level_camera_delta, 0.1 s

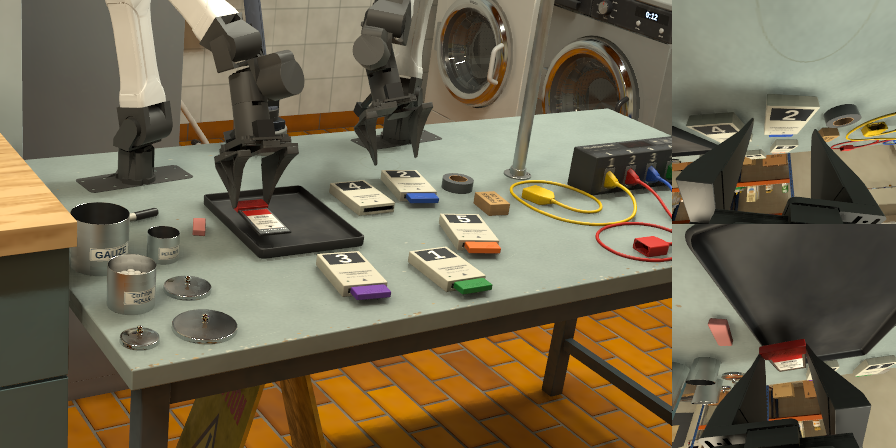R -72 665 1670, 21 87 -44, 88 2 47, 53. L 175 662 1949, 30 82 -48, 94 -19 28, 75. Camera 714, 4 38 92, 100 -10 0

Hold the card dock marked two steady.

R503503500500499499490 L502503501501501499500
